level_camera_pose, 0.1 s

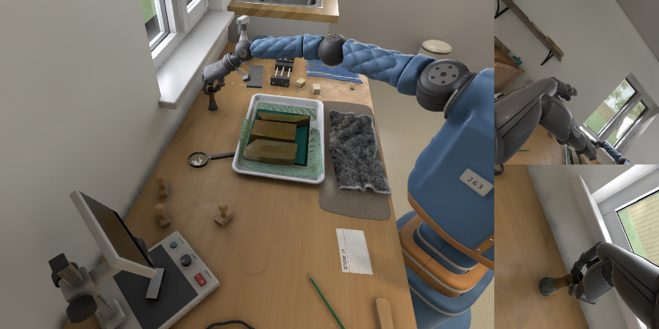R -132 618 1002, -19 92 33, -96 -10 -27, 6, tips 16 31 123, 25 63 124, 6 44 71, -13 40 63. L 498 319 122, -31 -9 95, 90 28 33, 96, tips 17 13 122, 29 -106 123, 6 -107 125, -18 -107 121. Camera 705, 1 72 69, 100 -2 0
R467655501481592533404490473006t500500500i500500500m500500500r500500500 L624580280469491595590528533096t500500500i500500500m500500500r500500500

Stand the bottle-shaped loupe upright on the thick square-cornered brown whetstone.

R467654501481592533404490473000t503513497i499487496m500500496r500500497
